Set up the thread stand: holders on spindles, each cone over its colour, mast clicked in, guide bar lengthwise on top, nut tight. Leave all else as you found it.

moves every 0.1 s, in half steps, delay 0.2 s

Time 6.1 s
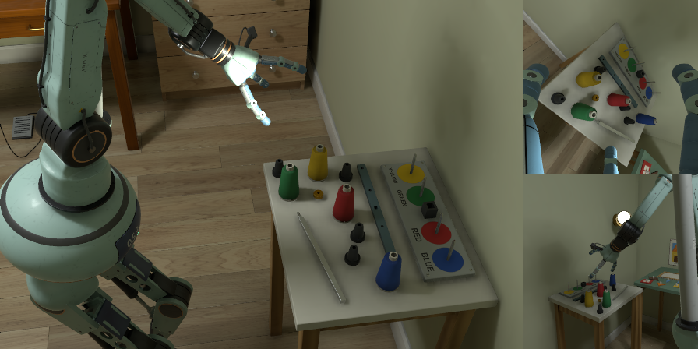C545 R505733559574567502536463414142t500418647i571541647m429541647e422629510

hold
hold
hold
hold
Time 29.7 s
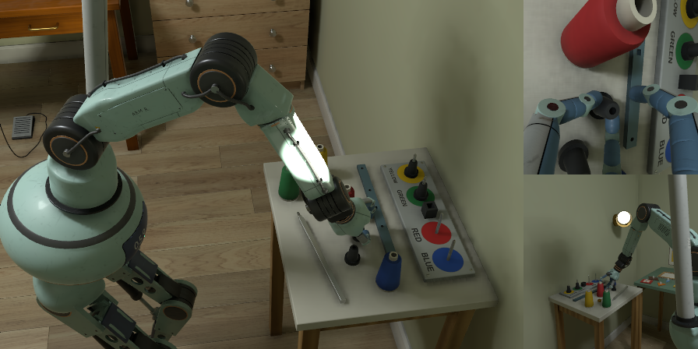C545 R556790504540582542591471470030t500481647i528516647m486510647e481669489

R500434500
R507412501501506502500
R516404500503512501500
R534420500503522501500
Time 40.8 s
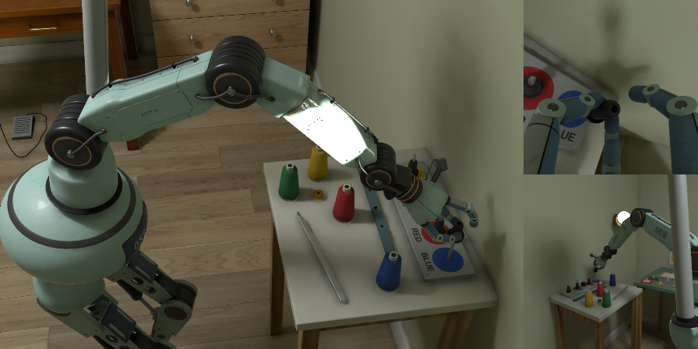C545 R604766483577563492513472405030t500481647i528516647m486510647e486675496

R499510498501502502500
R499520498502502504500
R500524500
R500526500
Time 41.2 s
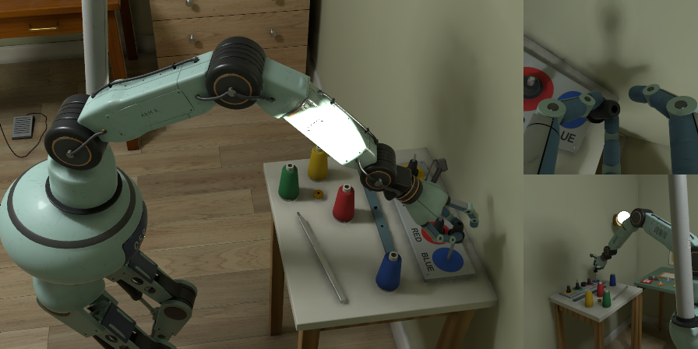C545 R604766483577564492513473405030t500481647i528516647m486510647e486676496

R500536500
R500546500
R500550500
R500550500
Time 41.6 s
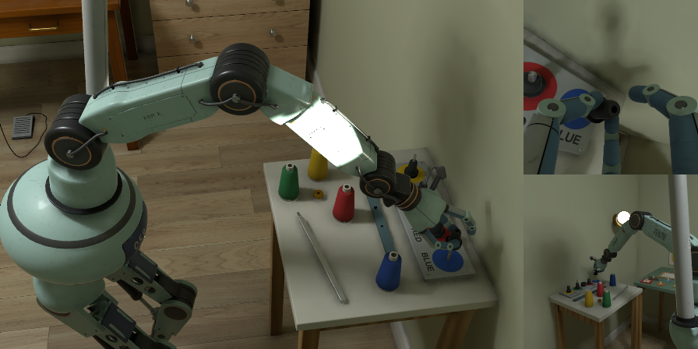C545 R604773483576564492513473405030t500481647i528516647m486510647e488680495

R500542500
R500532500
R500518500
hold
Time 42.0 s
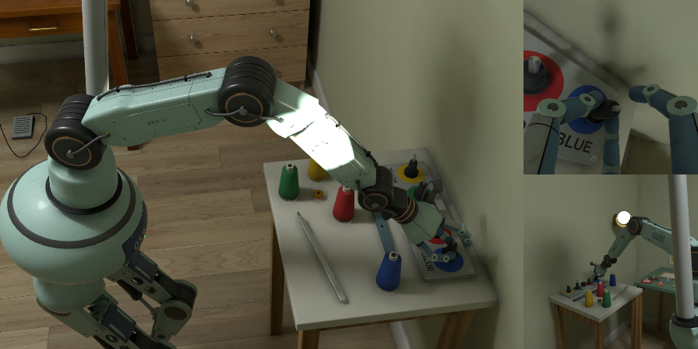C545 R604783483576564492512473404030t500481647i528516647m486510647e491686495

hold
Rt500489500m491505500
Rt500491497m493504499
Rt500492497m493504499
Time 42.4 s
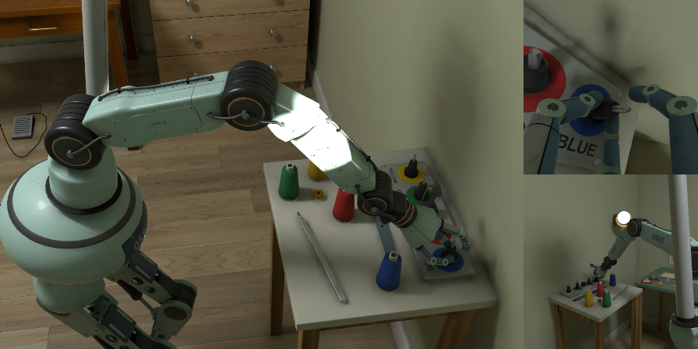C545 R604785483576564492512473405030t500481647i528516647m486510647e491688495

Rt500489499m491505500
Rt500493502
Rt500497502
Rm498501501
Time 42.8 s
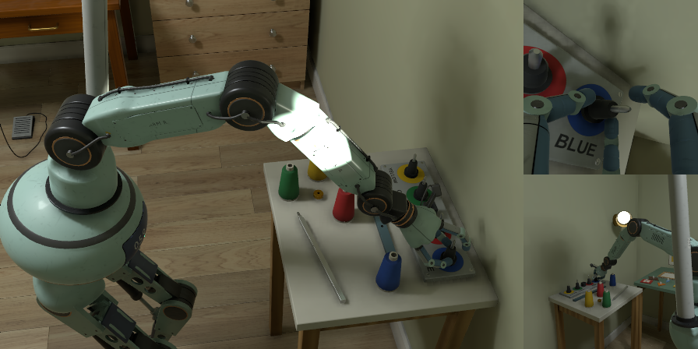C545 R604785483576564492512473405043t500470644i528516647m478514646e491688495

hold
Rt500501500
Rm500499500
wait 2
R486476494t500491500i508504500m492504500
R471448488496502500500
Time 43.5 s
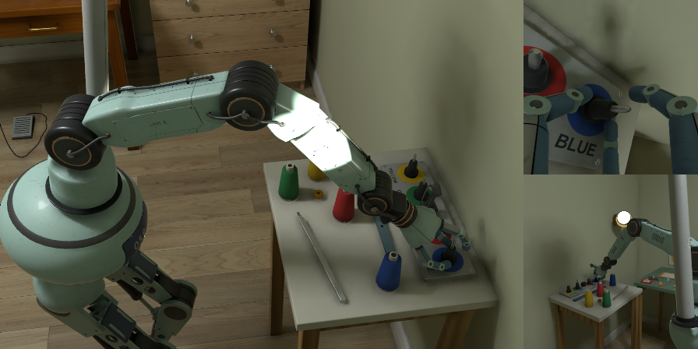C545 R604785483576564492512473405048t500468646i528516647m472516647e491688495

R457428482492502498500
R444426480492500498500i503502500
R431436473493500499500
R420454470491500500500
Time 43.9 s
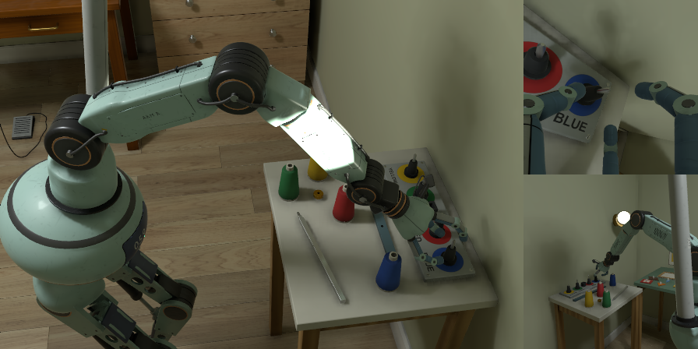C545 R597774481577563489511469405065t500459646i535520647m465520647e487678495

R415474468491500500500
R414490467493502499500
R422498469495502498500
R439500476495500498500
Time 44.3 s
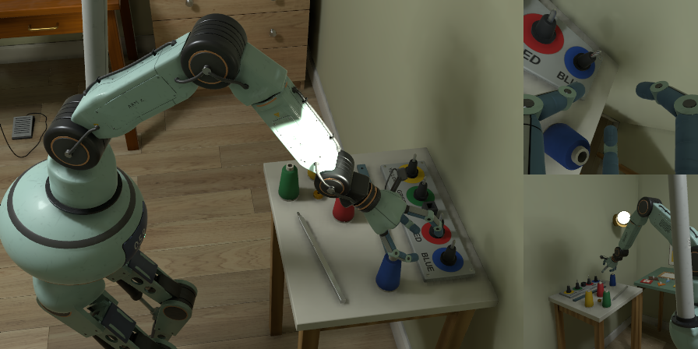C545 R580765474577562485511464408066t500459646i535520647m465520647e477662493

R468500487
hold
hold
hold
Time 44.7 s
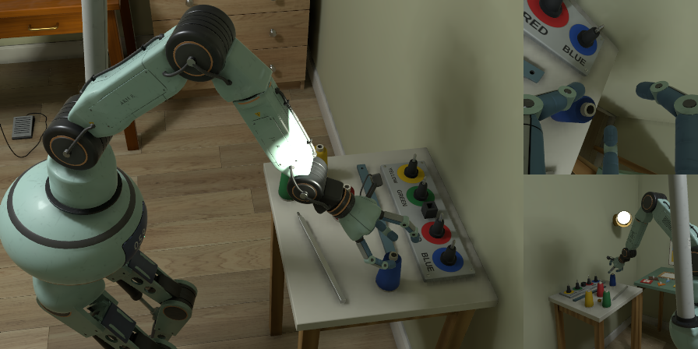C545 R569765470578560483511461409066t500459646i535520647m465520647e471657491

R500520500
R500540500
R502548499
R502548499
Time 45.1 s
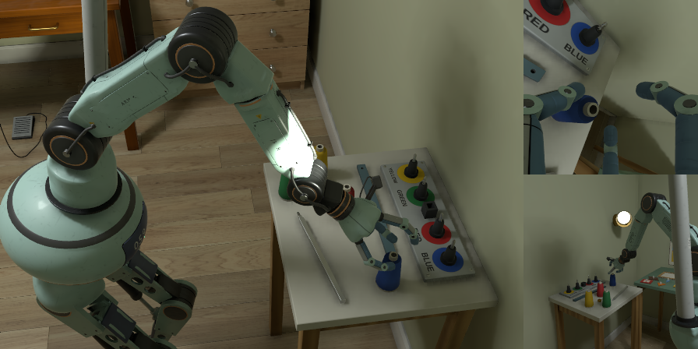C545 R569768470578560483511461409066t500459646i535520647m465520647e472658491

R500542500
R500534500
R500518500
hold
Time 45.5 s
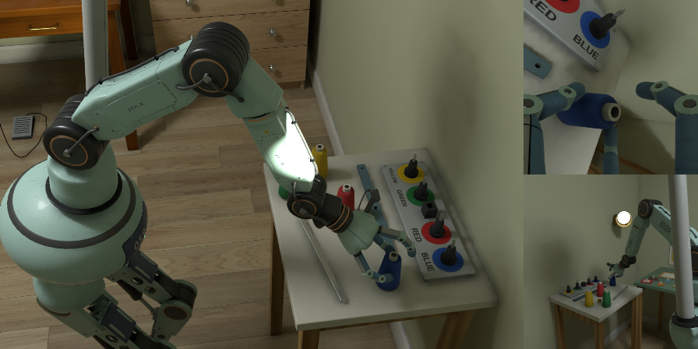C545 R569777470578560483511461409066t500459646i535520647m465520647e477664490

hold
R500500500t500510500m509495500
Rt500515500m511494500
Rm511494500
hold
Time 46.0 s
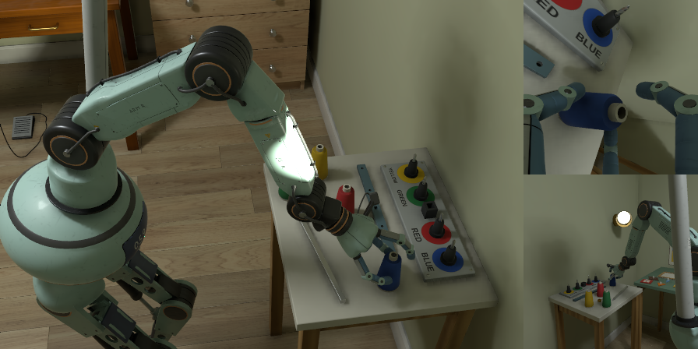C545 R569779470578560483511461409064t500461646i535520647m466519647e479666490

Rt500505500m507496499
Rt500507499m510493497
Rt500509499m512490496
Rt500510497m513488494
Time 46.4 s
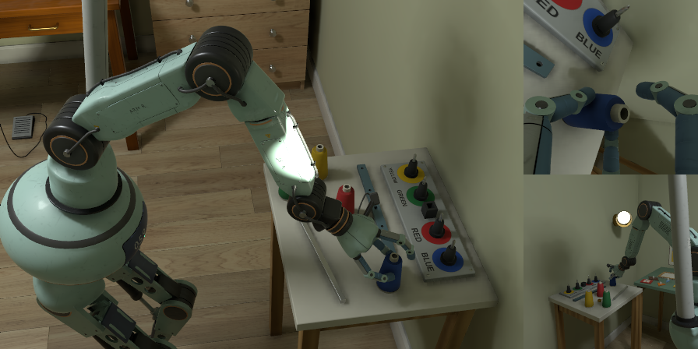C545 R569779470578560483511461409051t500471647i535520647m474516648e479666490

Rt500511496m512486494
Rt500511495m511484494
hold
hold
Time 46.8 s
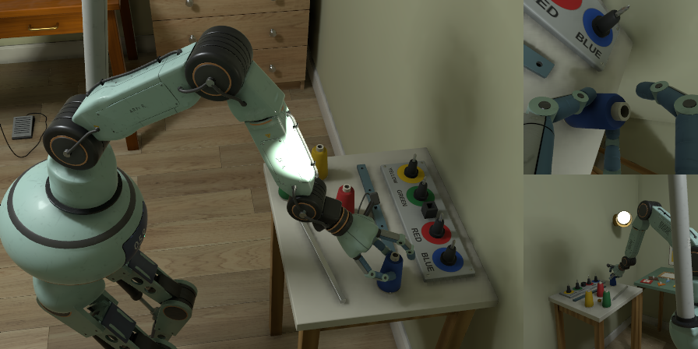C545 R569779470578560483511461409049t500473648i535520647m476517647e479666490

R512472505
R526442511501498502500
R538422516503496501500
R550416521502494499500
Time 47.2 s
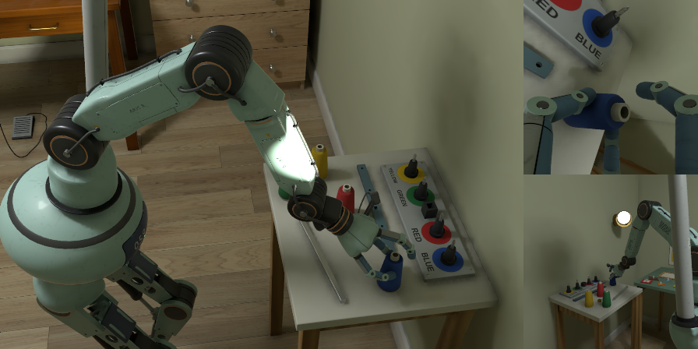C545 R570779470578561483511461409049t500472647i535520647m476516648e478665490

R566424526502494499500
R578444531504494500500
R591466535
R592484537502496499500
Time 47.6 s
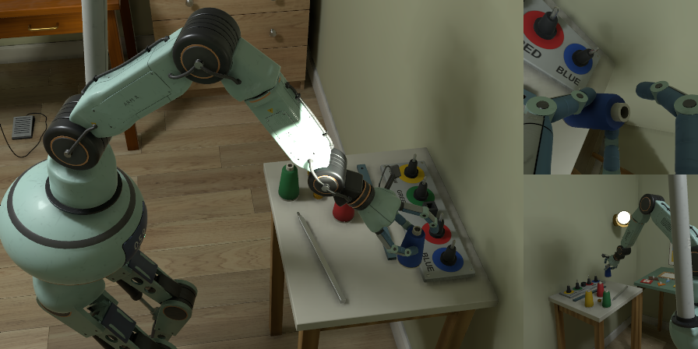C545 R581760475578561487514462409049t500472647i535520647m476516648e474659493

R581496532502494499500
R562498526
R535498515501498497500
hold
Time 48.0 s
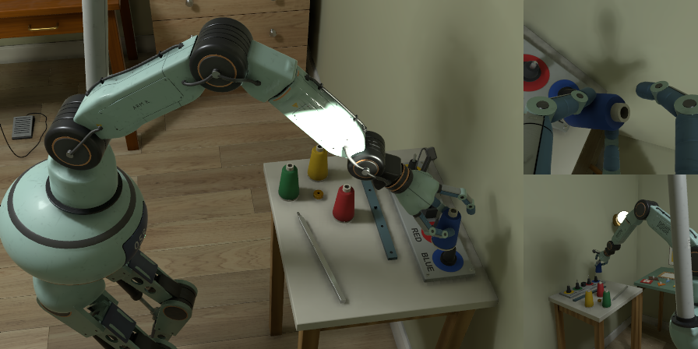C545 R600755482578561491517464408049t500472647i535520647m476516648e480667496

R501500502
hold
R500504500
R500516500497498499500
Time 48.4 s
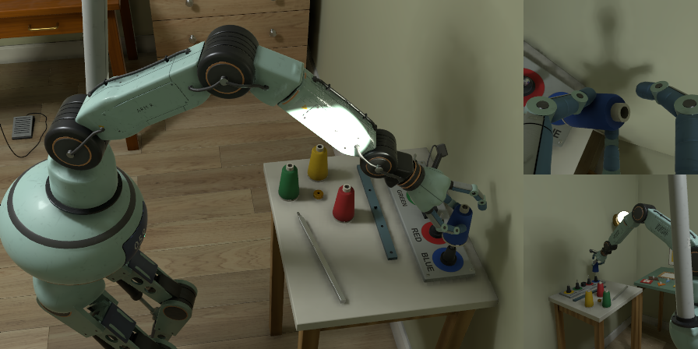C545 R604755484579561492518464408049t500472647i535520647m476516648e482670496

R500530500
R500540500497498499500
R500546500
R500548500
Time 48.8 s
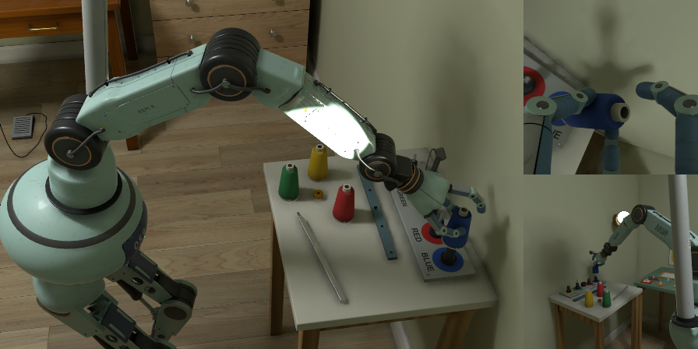C545 R604759484579560492519463409049t500472647i535520647m476516648e484672496

R500544500
R500536500
R500526500
R500514500
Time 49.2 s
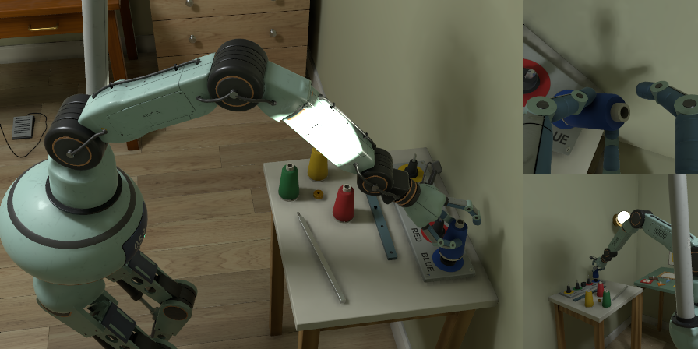C545 R604767484580560492519463409049t500472647i535520647m476516648e487677496

hold
hold
hold
Rt500484500i503502500m489506501
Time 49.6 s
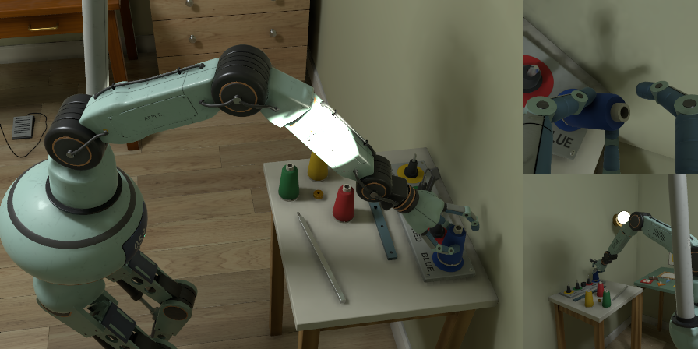C545 R605772484580560492519462409049t500472647i535520647m476516648e488680496

Rm489506500
Rt500485499i503502500m489507500
Rt500486499m490507499
Rt500495499m493503499
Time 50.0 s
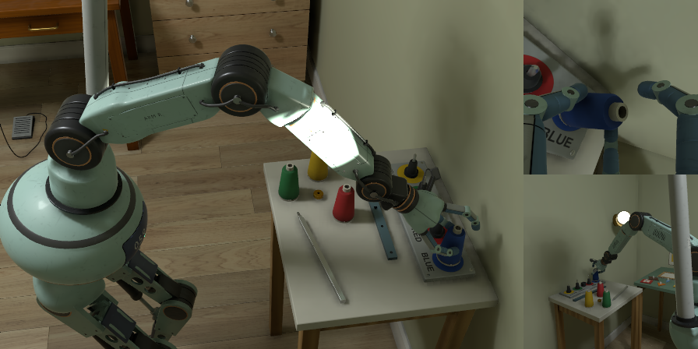C545 R605772484580560492519462409065t500459647i538522647m468519648e488680496

Rt500499500m496501499
Rt500504501
Rm500499500
Rt500502500
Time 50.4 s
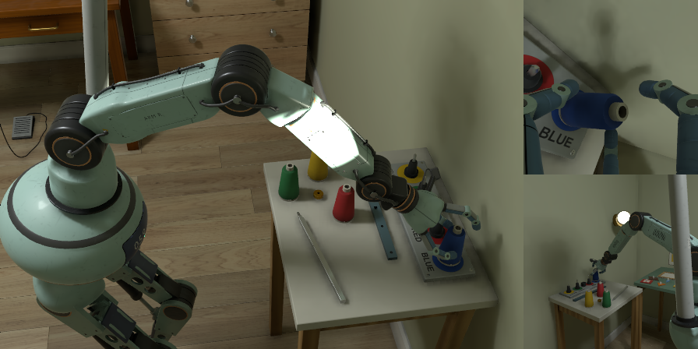C545 R604772484580560492519462409076t500452646i539522647m461523647e488680496

hold
hold
R487474498498496501500
R469452496499492503500
R436460495501490502500
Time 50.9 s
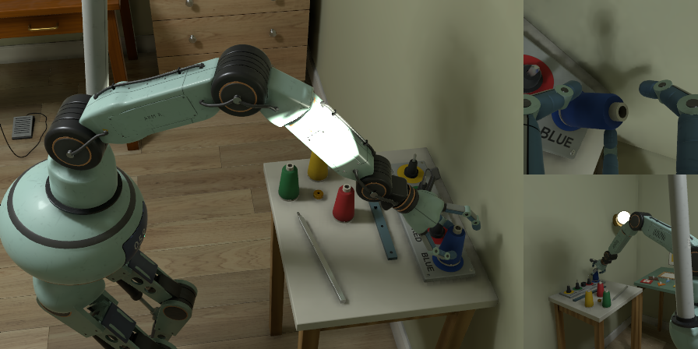C545 R604772484580560492519462409074t500455647i539522647m461522647e488680496

R412482502500490500500
R409492528500488500500
R414496555499488503500
R420496570499488503500
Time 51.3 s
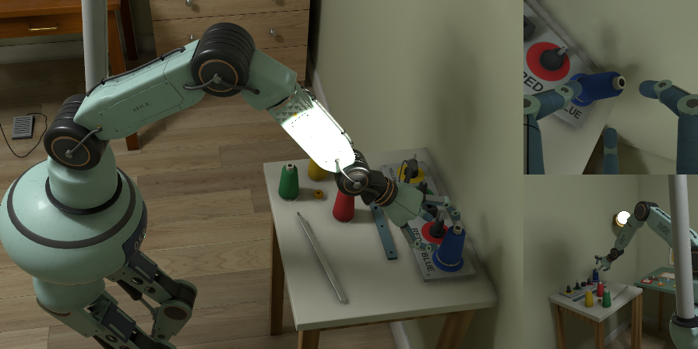C545 R592765483580560497525462411074t500455646i539522647m461522647e480667494

R424496575499490503500
R423496577499490503500
R426496578501488502500
R428496577500488500500
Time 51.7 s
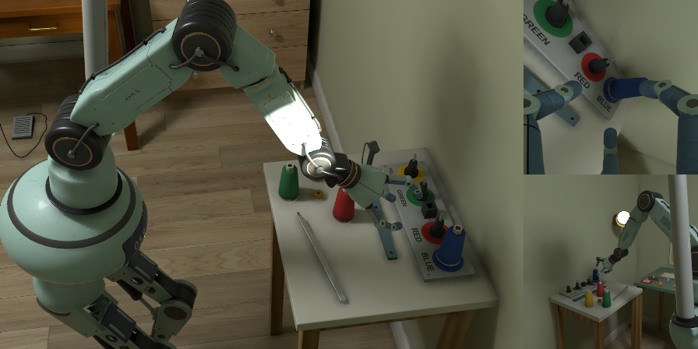C545 R572764499579561503534462414074t500455646i539522647m461522647e472657499

R427496575500488500500
R425496576499490503500
R427496575499490503500
R426496578501488502500
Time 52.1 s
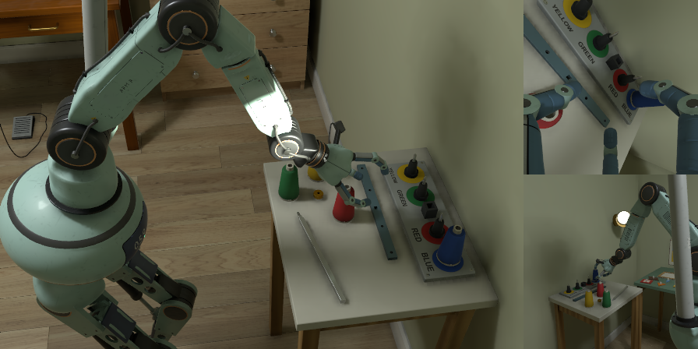C545 R556763516578561510541461417074t500455646i539522647m461522647e465650504

R427496575501488502500
R429496574499488503500
R425496576498488501500
R426496578500488500500
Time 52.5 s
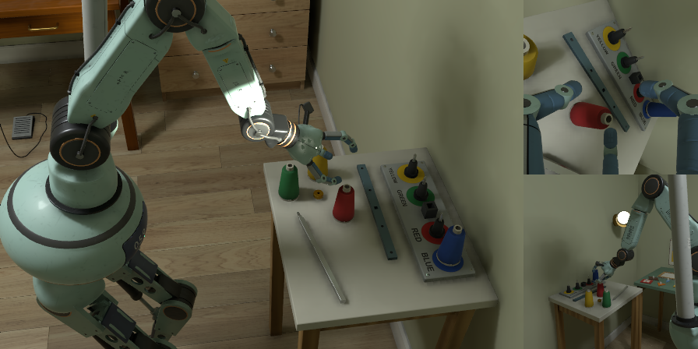C545 R540762532576563516548462421074t500455646i539522647m461522647e459645510

R436498575501488502500
R477506567499488503500
R523516556499486503500
R548522535501488502500
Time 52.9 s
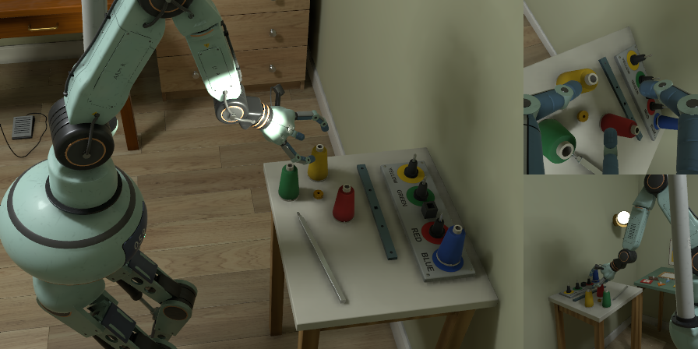C545 R525761549574563522554462425074t500455646i539522647m461522647e453641517

R547522516501492502500
R529514503500496500500
hold
hold
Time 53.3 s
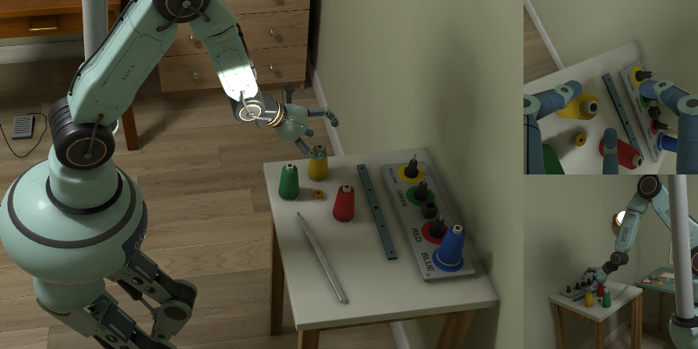C545 R534766555572564527560462430074t500455646i539522647m461522647e459646520

hold
R500520500
R500538500
R500546500
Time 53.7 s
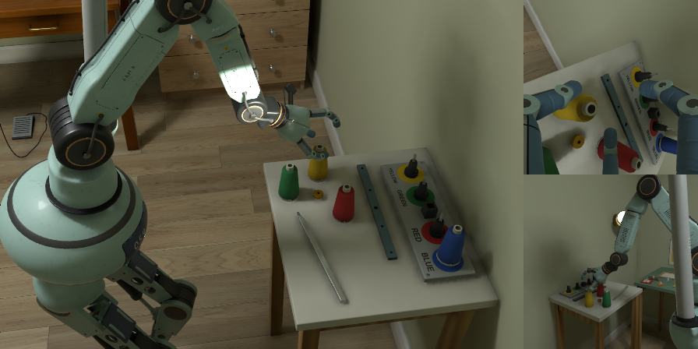C545 R535766555572564527560462430074t500455646i539522647m461522647e460647520

R498544501
R498538501
R500532500500498500500
R502518499
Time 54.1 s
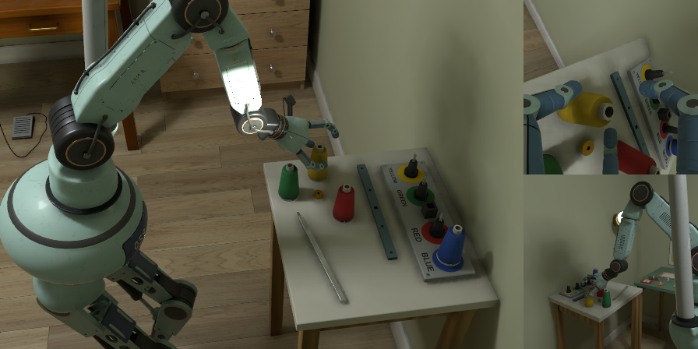C545 R535776555572564527560462430074t500455646i539522647m461522647e467653523

R500506500
hold
hold
Rt500511500m508496500
Rt500516500m511494500
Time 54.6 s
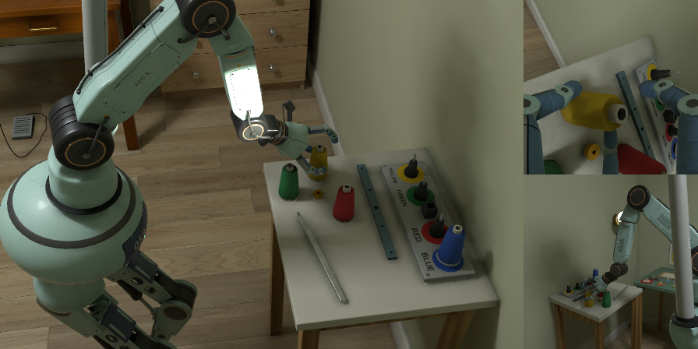C545 R535779555572564527561462430074t500455646i539522647m461522647e470656524

Rt500516500m511494500
Rt500510500m511494500
Rt500505500
Rt500504500m509495499
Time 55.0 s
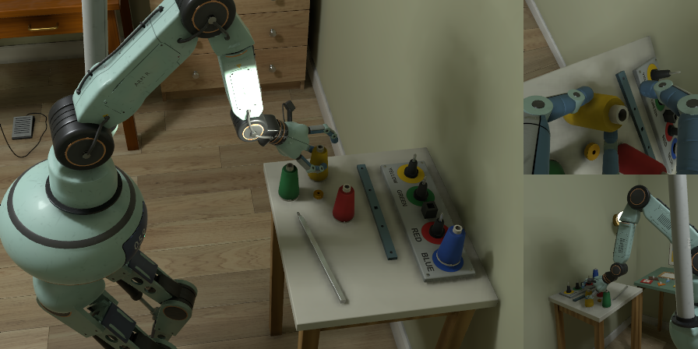C545 R535779555572564527561462430056t500471647i539522647m471517647e470656524

Rt500505499m511492497
Rt500507498m513490495
Rt500508497m513488494
Rt500510496m512486494
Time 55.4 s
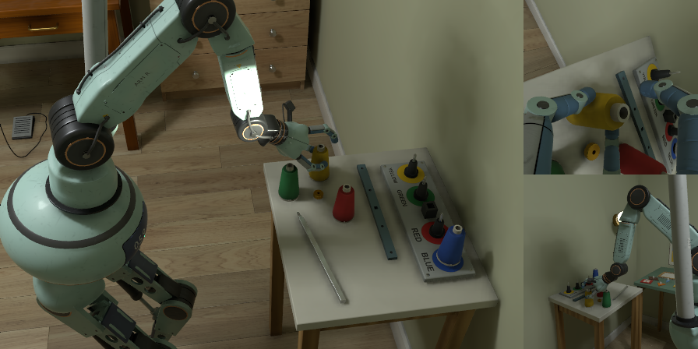C545 R535779555572564527561462430052t500472647i539522647m476516648e470656524

Rt500511496m510484494
hold
R504496500
R518478500502502499500
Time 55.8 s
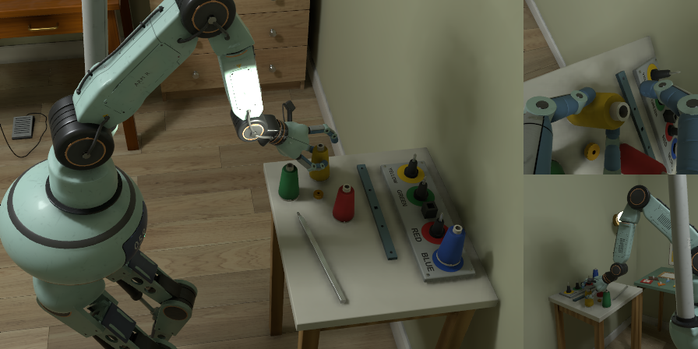C545 R535779555572564527561462430051t500472647i539522647m477516647e470656524

R535454497504504498500
R548434497505506497500
R560426497505506497500
R570432499504506500500
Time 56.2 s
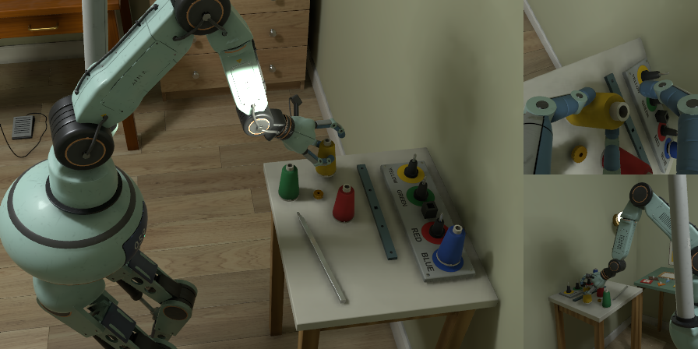C545 R540772555573563527559463428052t500472647i539522647m477516647e468654522

R580440498504506500500
R588456496505506502500
R593472496504506503500
R600484496502506504500
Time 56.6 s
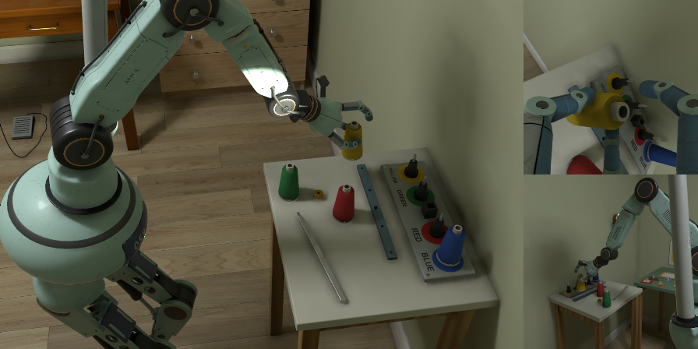C545 R556758555574561526555465424052t500472647i539522647m477516647e463649519

R600494496502506504500
R600498496502508504500
R596500496501508502500
R582500497
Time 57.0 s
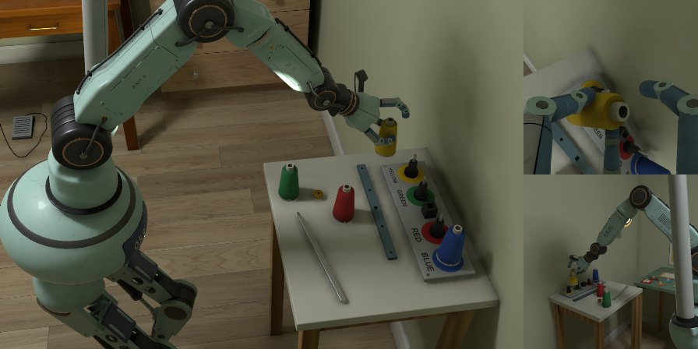C545 R577755554573564524553468421052t500472647i539522647m477516647e470655519

R562500497502504499500
R535500497
hold
R500498500500500500500
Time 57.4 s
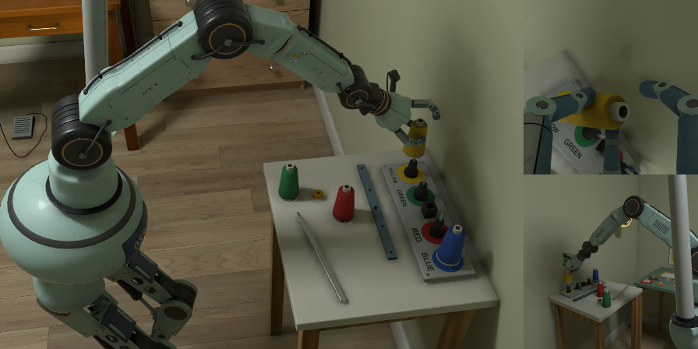C545 R593755553574564522550470419052t500472647i539522647m477516647e478665520

hold
hold
R500516500499498498500
R498532501
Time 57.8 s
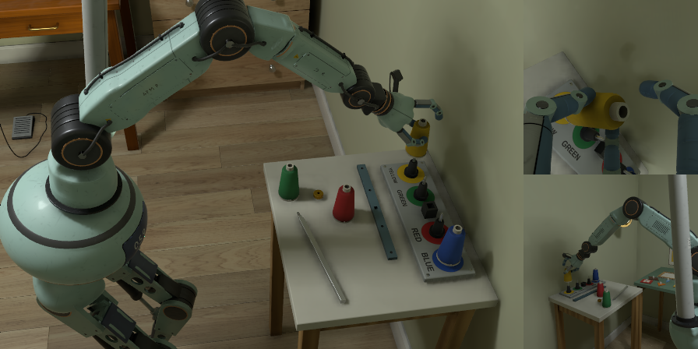C545 R594755553574564522550470419052t500472647i539522647m477516647e479666520

R498544501497498499500
R500546500
R500546500500500500500
R500542500
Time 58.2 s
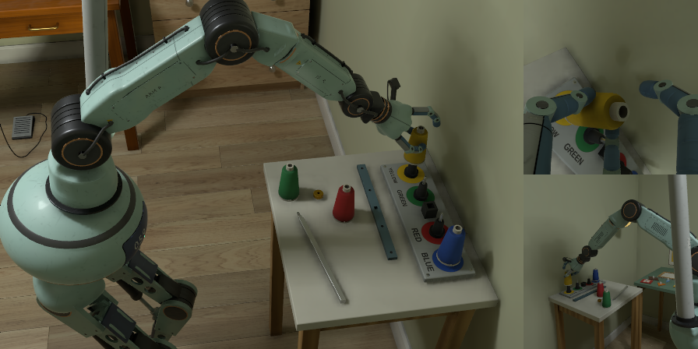C545 R594762553574564522551468420052t500472647i539522647m477516647e481669520

R500536500
R500526500
R499516498
hold
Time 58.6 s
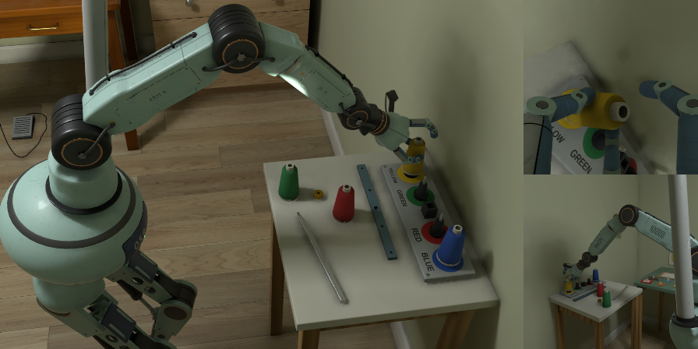C545 R594771553574564522551468420052t500472647i539522647m477516647e484674521

hold
hold
Rt500484500m489506500
Rt500485499m490506500
Rt500485499m490507500
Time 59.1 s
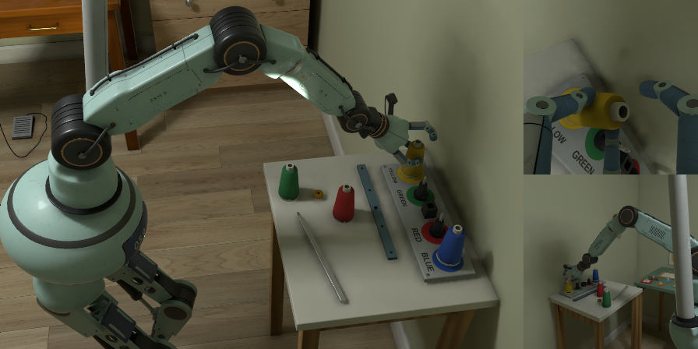C545 R594772553574564522551468420052t500471647i539522647m477516647e485675521

Rt500486499m489507500
Rt500495500m492504499
Rt500500501m495501499
hold
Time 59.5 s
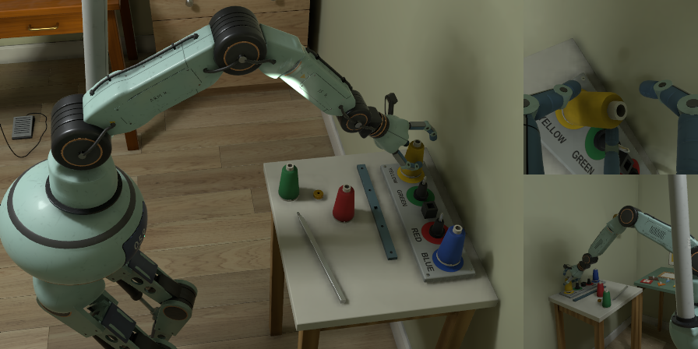C545 R594772553574564522551468420074t500452646i539522647m464523647e485675521

Rt500503500
hold
hold
R476484497500506500500
R448468492498510501500
